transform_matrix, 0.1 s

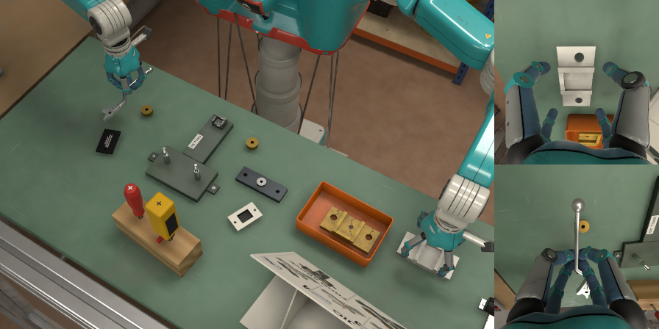R 419 -199 117, 1 0 -100, 82 57 1, 6, tips 0 -10 122, 10 0 122, 0 10 122, -9 0 122. L 447 576 49, -1 0 -100, 76 65 -1, 99, tips 0 56 123, 56 0 123, 0 -56 123, -56 0 123. Base. Camera 1050 482 1130, -47 -27 -84, -48 88 -2
right matrix: -0.573 0.819 0.008 0.419 0.819 0.573 -0.001 -0.199 -0.005 0.006 -1.000 0.117; gripper: 0.006; thumb: 0.000 -0.010 0.122; index: 0.010 0.000 0.122; middle: 0.000 0.010 0.122; ring: -0.009 0.000 0.122
left matrix: -0.655 0.756 -0.007 0.447 0.756 0.655 -0.003 0.576 0.002 -0.008 -1.000 0.049; gripper: 0.099; thumb: 0.000 0.056 0.123; index: 0.056 0.000 0.123; middle: 0.000 -0.056 0.123; ring: -0.056 0.000 0.123
base: 0.000 0.000 0.000

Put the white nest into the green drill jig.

right matrix: -0.573 0.819 0.009 0.419 0.819 0.573 0.000 -0.199 -0.005 0.007 -1.000 0.117; gripper: 0.000; thumb: 0.000 0.004 0.113; index: -0.011 0.000 0.108; middle: -0.001 -0.012 0.107; ring: 0.013 0.000 0.106
left matrix: -0.655 0.755 -0.007 0.447 0.755 0.655 -0.003 0.577 0.002 -0.008 -1.000 0.033; middle: 0.000 -0.057 0.123; ring: -0.057 0.000 0.123
